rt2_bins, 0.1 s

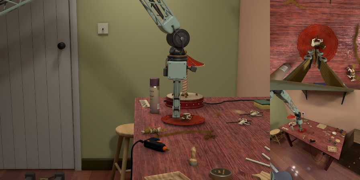R 892 232 36, -1 0 -100, -11 -99 0, 1. Camera 720 -1538 457, -1 98 -17, 100 1 -1

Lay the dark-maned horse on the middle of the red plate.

0 128 128 126 128 128 128 255
